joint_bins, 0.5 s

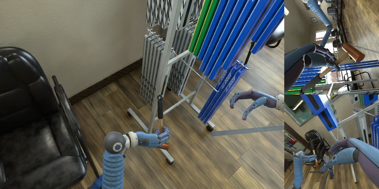R joints 65 38 -49 106 -73 54 -132, 668 21 961, -56 77 -31, 83 54 -15, 60, tips 15 4 143, 23 79 142, 6 79 142, -10 80 137. L joints 13 23 23 126 96 -87 -98, 585 332 826, 74 -44 -51, 33 90 -29, 12, tips 15 -28 144, 23 -56 142, 6 -54 142, -11 -54 137. Torso joints 235. Camera 176 417 1754, 54 2 -84, 12 -99 6

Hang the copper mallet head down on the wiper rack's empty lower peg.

103 117 147 112 167 132 91 132 128 128 128 128 128 128 128 128 128 128 128 128 138 104 91 128 117 134 78 1 127 127 128 128 128 128 128 128 128 128 128 128 128
